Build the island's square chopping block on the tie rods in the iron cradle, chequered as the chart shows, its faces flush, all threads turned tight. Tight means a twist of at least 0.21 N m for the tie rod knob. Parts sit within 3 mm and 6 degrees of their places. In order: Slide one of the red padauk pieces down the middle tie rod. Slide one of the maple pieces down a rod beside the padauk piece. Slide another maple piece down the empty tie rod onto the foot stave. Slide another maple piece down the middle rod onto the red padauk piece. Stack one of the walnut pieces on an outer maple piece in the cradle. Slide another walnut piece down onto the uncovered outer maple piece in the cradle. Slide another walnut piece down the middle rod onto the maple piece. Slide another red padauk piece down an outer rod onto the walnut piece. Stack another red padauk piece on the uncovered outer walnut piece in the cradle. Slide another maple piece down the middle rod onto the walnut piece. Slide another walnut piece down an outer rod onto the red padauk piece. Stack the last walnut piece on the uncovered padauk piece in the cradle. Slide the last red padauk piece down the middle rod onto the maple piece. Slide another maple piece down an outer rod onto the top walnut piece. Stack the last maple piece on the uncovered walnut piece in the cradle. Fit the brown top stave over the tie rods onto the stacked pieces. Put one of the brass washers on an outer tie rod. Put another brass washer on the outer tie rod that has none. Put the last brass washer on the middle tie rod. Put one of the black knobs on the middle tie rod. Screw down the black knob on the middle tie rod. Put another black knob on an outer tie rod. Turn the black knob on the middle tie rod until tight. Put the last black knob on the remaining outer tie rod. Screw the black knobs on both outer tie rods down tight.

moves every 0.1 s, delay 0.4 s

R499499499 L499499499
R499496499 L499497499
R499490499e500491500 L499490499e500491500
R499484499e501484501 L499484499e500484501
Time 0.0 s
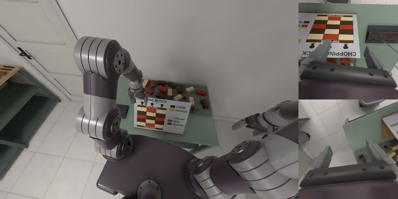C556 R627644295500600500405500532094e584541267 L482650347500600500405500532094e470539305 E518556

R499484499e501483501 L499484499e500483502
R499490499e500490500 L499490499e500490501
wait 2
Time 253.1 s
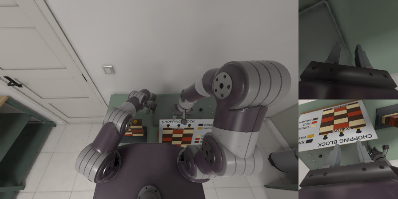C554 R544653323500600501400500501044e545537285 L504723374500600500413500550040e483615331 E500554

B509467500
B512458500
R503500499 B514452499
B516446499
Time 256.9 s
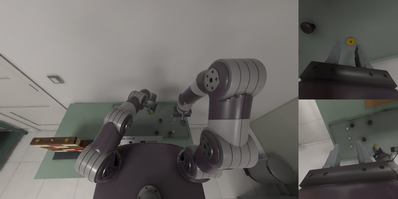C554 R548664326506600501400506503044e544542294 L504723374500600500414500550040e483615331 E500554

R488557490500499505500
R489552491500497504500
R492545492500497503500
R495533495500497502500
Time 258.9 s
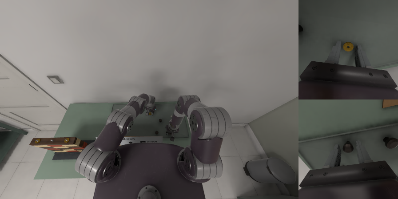C554 R543729324500600500400500500044e543602315 L503734374500600500413500549040e482626330 E500554

R499499499500500500460 L499499499500500500460
R500500500500500500460
R500500499500500500470 L500500499
hold
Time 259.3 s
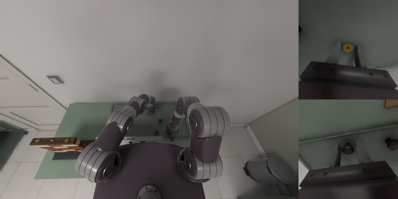C554 R543731324500600500400500500044e543604315 L502734375500600500413500549040e482627330 E500554

hold
hold
R499481499 L499480499
R500461500 L497461497500499500500
R503452503500498499500 L486454491498495500500
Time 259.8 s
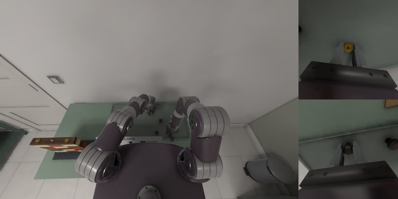C554 R543731324500600500400500500028e543604315 L503734375500600500413500549026e482627330 E500554

R506451506499496497500 L472459483495490500500
R510448511499494495500 L459465475493485499500
R513445514498492494500 L449470468492482499500
R515443515497491494500 L447472463492482500500
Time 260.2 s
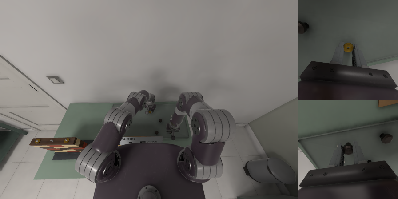C554 R543720324500600500400500500027e543596314 L501724374500600500412500548026e482617331 E500554

R517443514496490495500 L450472460492484501500
R517442512496490498500 L453471457492486501500
R516441511497489500500 L456469455492488500500
R513441511498489502500 L458466454493491500500
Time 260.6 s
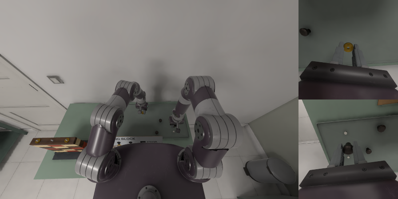C554 R549697330507600499401507490027e544574316 L483709363503600492404505526026e472596331 E500554

R509442512499489504500 L459465455494493500500
R505446513501490505500 L459464456495495500500
R502454511502491505500 L458464460496498499500
R501466509502493504500 L454465466
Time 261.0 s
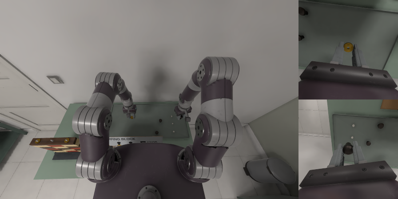C554 R556671335509600496404508473027e548552311 L463697345506598483400507506026e457579326 E500554

R500478506501496503500 L450466472499500499500
R500488504501498502500 L445469480501499499500
L440473486502499501500
L437477489503497502500
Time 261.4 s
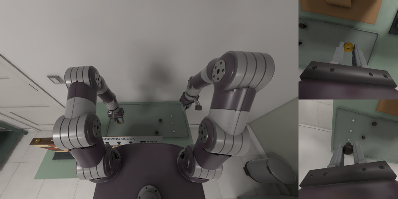C554 R558650341502600499408502460027e550540298 L444681328509597479400509500026e444563315 E500554

L437481490504494503500
L435483488504492504500
L435484485504491505500
L436485481504490505500
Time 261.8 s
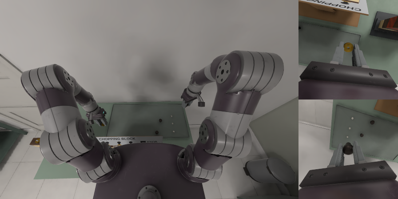C554 R558646342500600500410500457027e551539295 L419669321511598482401511498026e431553302 E500554

L438486476503488505500
L440487470503487505500
L443488466503486506500
L450493466503487506500
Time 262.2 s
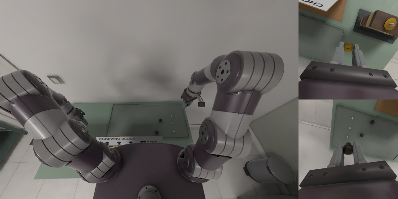C554 R558646342500600500409500458027e551539295 L394662317509599489401508488026e419551292 E500554

L458498468503489505500
L471503476502492503500
L482505484501494502500
L492503492500497502500
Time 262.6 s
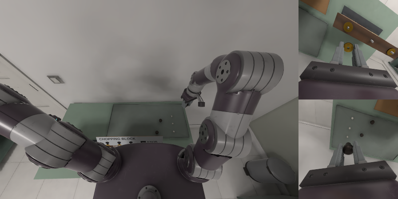C554 R558646342500600500409500458027e551539295 L368657306505600496405504469026e409552283 E500554

hold
L501499499
hold
hold
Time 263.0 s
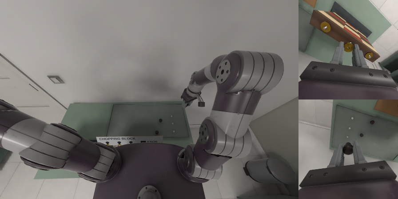C554 R558646343500600500409500458027e551539295 L354659295501600500410501457026e403555278 E500554

hold
R502499499
R503499499 L502499499
hold
L502498499
hold
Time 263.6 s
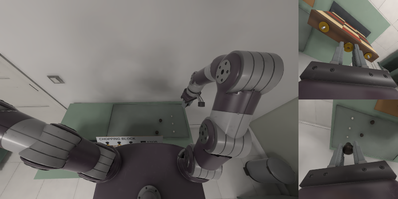C554 R558646343500600500409500458027e551539295 L354659295500600500410500457026e402555277 E500554

hold
L498505500
L495510501
L495508501
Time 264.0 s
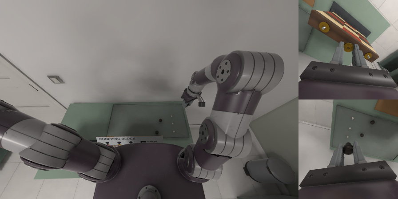C554 R558646342500600500409500458027e551539295 L354659295500600500410500457026e402555277 E500554

L499505500
L501502499
L502502499
L501504499
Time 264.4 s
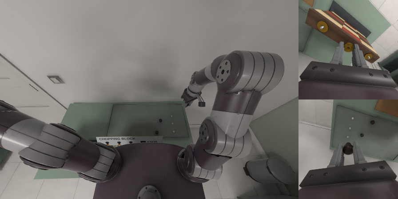C554 R558646343500600500409500458027e551539295 L352661296500600500410500457026e400557278 E500554

L501505499
L501503499
hold
L501499499
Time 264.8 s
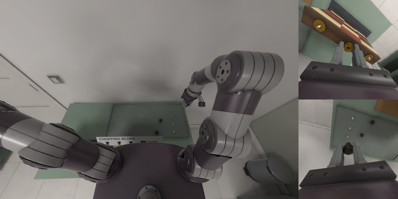C554 R558646342500600500409500458027e551539295 L352663296500600500410500457026e400558278 E500554

hold
L501499499
L501502499
L501505499
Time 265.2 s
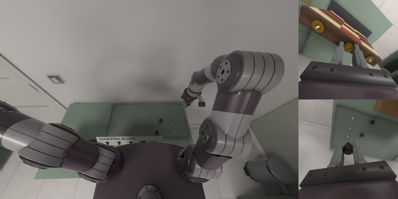C554 R558646342500600500409500458027e551539295 L352665296500600500410500457026e399559279 E500554

L501505499
L501503499500500500514
L501502499
hold
L502499499
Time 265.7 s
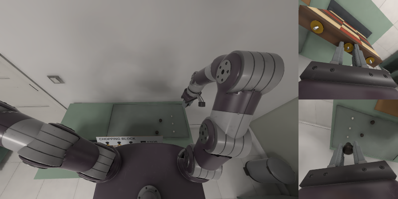C554 R558646342500600500409500458027e551539295 L352667296500600500410500457026e398560279 E500554

hold
hold
hold
L501480499
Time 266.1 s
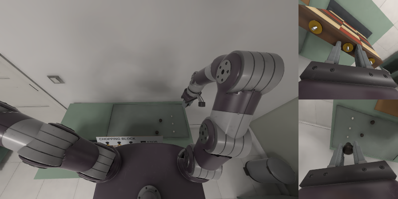C554 R558646342500600500409500458027e551539295 L352668296500600500410500457040e398561279 E500554

L503464502500501500500
L516472515499509499500
L530492529498518497504
L538511537497523496500
L542523540497524496500
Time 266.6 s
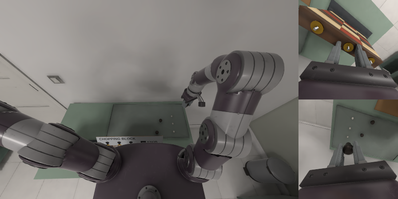C554 R559646342500600500409500458027e551539295 L352665296500600500410500457040e399559278 E500554

L546528539498525496500
L549529535498525496500
L551528531498524496500
L554527528498524496500
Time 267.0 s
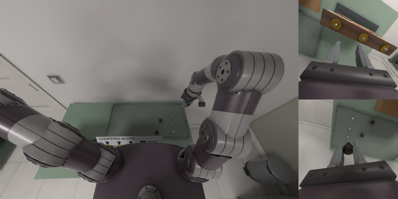C554 R558646343500600500409500458027e551539295 L363660307503600496402502478044e405555285 E500554

L556526525498523497500
L557526522498523497500
L557526519499522497500
L558526516499521497500
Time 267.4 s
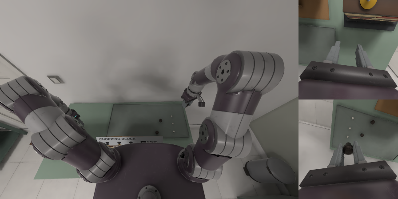C554 R558646342500600500409500458027e551539295 L384673322506599490401508514044e411560298 E500554

L559526512498520497500
L560526510498519498500
L560526508499517499500
L561526505499515499500
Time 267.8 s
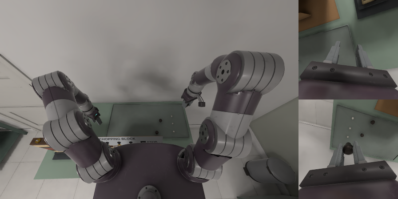C554 R558646342500600500409500458027e551539295 L405683331505599484411512543044e421567312 E500554

L560526503500513500500
L560526502500511500500
R500499498 L560526502501508501500
L561525501502505501500
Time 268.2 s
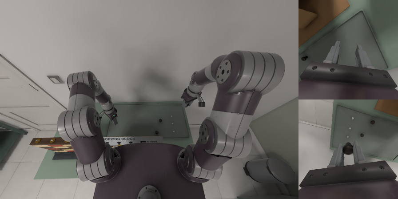C554 R558646342500600500409500458027e551539294 L431695337502598479427516567044e438576323 E500554

L562523502503502501500
L562522503504498501500
L563518506506494501500
L564513509507491500500
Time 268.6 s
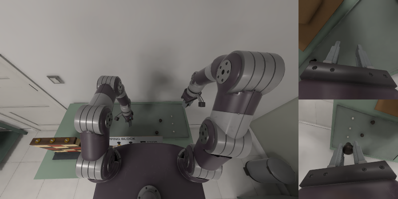C554 R558646342500600500409500458027e551538294 L460709338495597477441516579044e459587329 E500554

L565506515508486499500
L563499520509483498500
L556494523509482497500
L546492524509482496500
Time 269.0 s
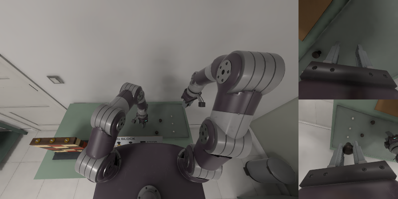C554 R558646342500600500409500458027e550538294 L483717339492598481440511579044e480597326 E500554

L533495521507486496500
L520499514505491497500
L509500507503495498500
L503500502
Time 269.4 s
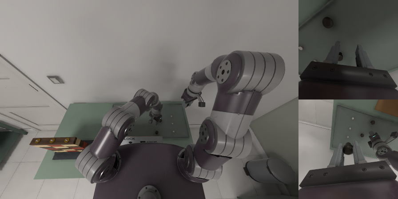C554 R558646342500600500409500458027e550538294 L511719346495600491425502566044e494602322 E500554

hold
hold
hold
hold
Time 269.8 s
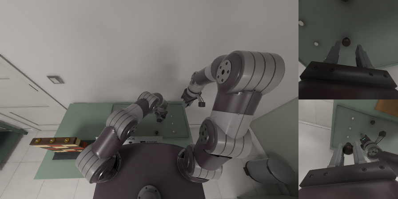C554 R558646342500600500409500458027e550538294 L524718354500600500414500550044e497605321 E500554

L498499499
L497499499
hold
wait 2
L503507499
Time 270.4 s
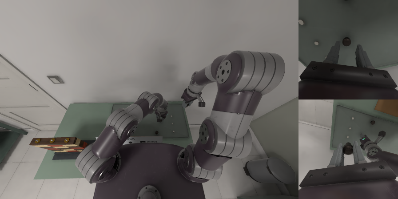C554 R558646342500600500409500458027e550538294 L524718354500600500414500550044e497605321 E500554

L506516498
L504522499
L501524500
L499519499
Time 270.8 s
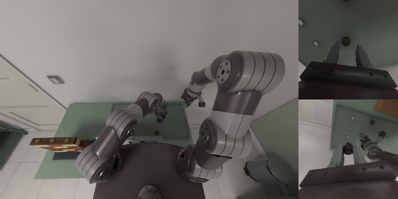C554 R558646342500600500409500458027e550538294 L524718354500600500414500550044e497605321 E500554

L499511499
L499504500
hold
L499499499
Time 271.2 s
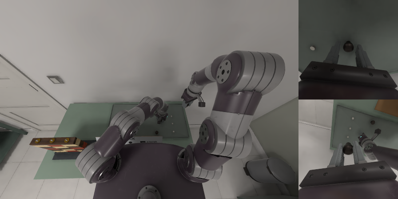C554 R558646342500600500409500458027e550538294 L525729353500600499414500550044e498615320 E500554

L499499499500500500460
L499499499500500500460
L499500499500500500472
hold
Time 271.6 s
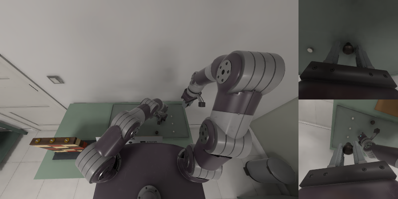C554 R558646342500600500409500458027e550538294 L526731354500600500414500550044e498618320 E500554

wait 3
R499499499
hold
hold
L499480499
L498461497
L492453487497501503500
L484453474493503505500
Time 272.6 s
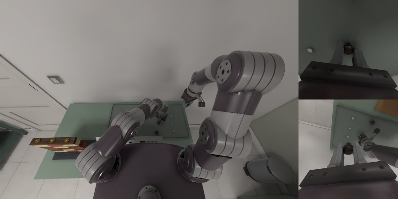C554 R558646342500600500409500458027e550539294 L526731354500600500414500550027e498618321 E500554

L473456463489505507500
L463460456487506509500
L455463456486504509500
L450465459486502509500
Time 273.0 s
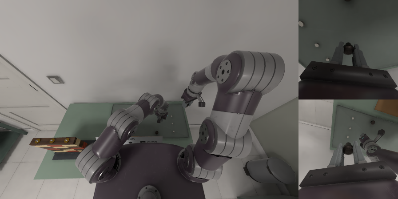C554 R558646342500600500409500458027e550539294 L525721352500600500414500550027e498604319 E500554

L446467462488500507500
L444469466489498506500
L442471470490495505500
L440473474491493503500
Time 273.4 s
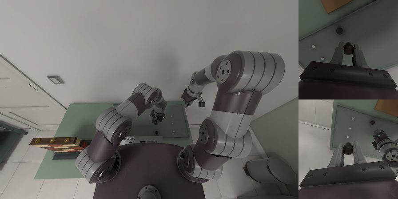C554 R558646342500600500409500458027e550539294 L512702337489598486418499557027e493585316 E500554

L439475477493490501500
L439477481495487500500
L438480485497484499500
L437482489500482498500
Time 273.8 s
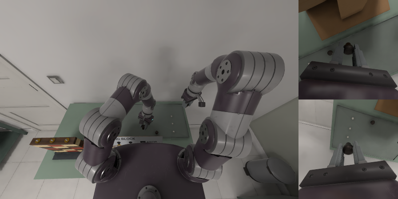C554 R558646342500600500409500458027e550539295 L486687321481593468416501554027e481571314 E500554

L436485494503481498500
L435487499505480498500
L435489502507480499500
L435490503508482501500
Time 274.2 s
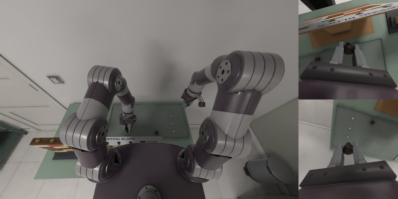C554 R558646342500600500409500458027e551539295 L459678314490590458407507536027e460561313 E500554

L435489501508483502500
L434487499508484503500
L434486494508486504500
L434485491508487505500
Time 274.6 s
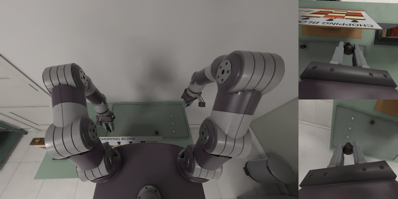C554 R558646342500600500409500458027e551539295 L431672314508593465401511507027e435555306 E500554

L435483487507488505500
L436481482506489506500
L438479477506490507500
L441479474506490507500
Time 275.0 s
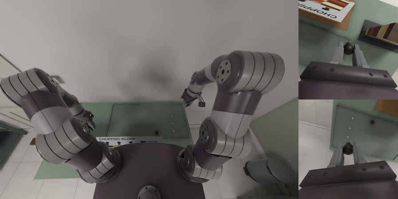C554 R558646342500600500409500458027e551539295 L406668314513597478401510486027e419553296 E500554

L448482473505491506500
L455487475504493506500
L467495480503495505500
L479500487501497504500
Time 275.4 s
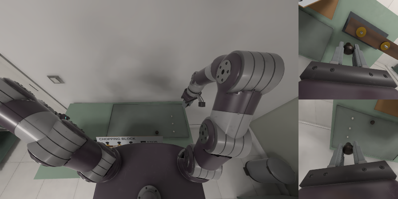C554 R558646342500600500409500458027e551539295 L374660307508599492405505468027e410552286 E500554

L490501493
L498499497500499501500
L501498499
hold
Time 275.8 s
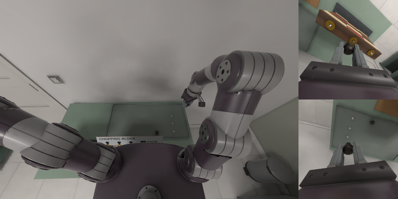C554 R559646342500600500409500458027e551539295 L355655297502600500409502458027e404553278 E500554

hold
hold
L502499499
L503499499
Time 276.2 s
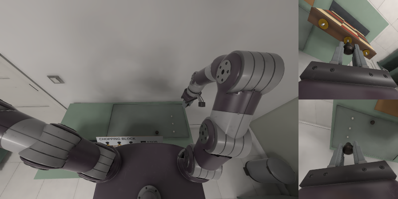C554 R558646342500600500409500458027e551539295 L352656295500600500410500456027e402554277 E500554

hold
hold
L501498499
hold
L501502499501500500500
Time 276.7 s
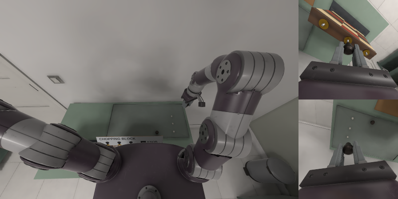C554 R558646342500600500409500458027e551539295 L352656295500600500410500456027e403554277 E500554

L501509499502500501500
L501510499
L502506499
L502503499
L501505499
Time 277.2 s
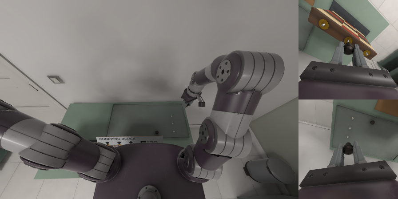C554 R558646342500600500409500458027e551539295 L352657296500600501410500456027e402554277 E500554

L501504499
L501501499
hold
hold
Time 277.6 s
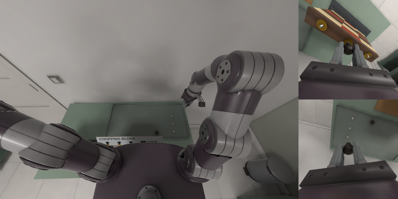C554 R558646342500600500409500458027e551539295 L352660295499600501410500456027e401556277 E500554

L501501499
L501504499501504500500
L501503499501524500500
L501500499500545500500
L501500499500554500500
